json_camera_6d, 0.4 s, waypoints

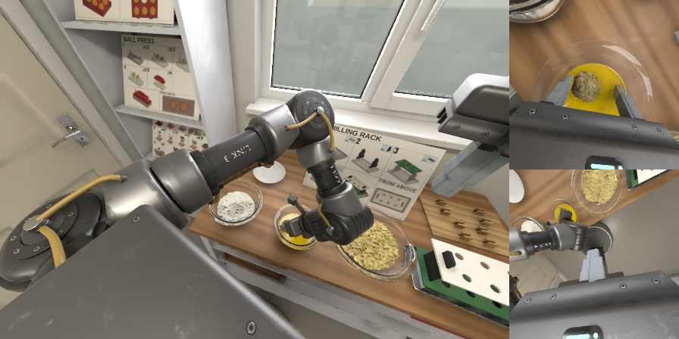R 253 20 224, 0 70 72, 82 41 -40, 0. L 141 201 634, -17 30 94, 91 -30 27, 74. Base. Head 34 46. Camera 645, 0 -70 -72
{"right": {"position": [0.253, 0.020, 0.224], "rotation": [0.568, -0.588, 0.576, 0.823, 0.407, -0.396], "gripper": 0.000}, "left": {"position": [0.141, 0.201, 0.634], "rotation": [-0.365, -0.904, 0.224, 0.915, -0.303, 0.268], "gripper": 0.074}, "base": [0.000, 0.000, 0.000], "head": [0.601, 0.798]}

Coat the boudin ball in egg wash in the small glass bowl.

{"right": {"position": [0.253, 0.020, 0.224], "rotation": [0.568, -0.588, 0.576, 0.823, 0.407, -0.396], "gripper": 0.000}, "left": {"position": [0.140, 0.206, 0.640], "rotation": [-0.562, -0.812, 0.156, 0.775, -0.451, 0.442], "gripper": 0.067}, "base": [0.000, 0.000, -0.001], "head": [0.599, 0.796]}
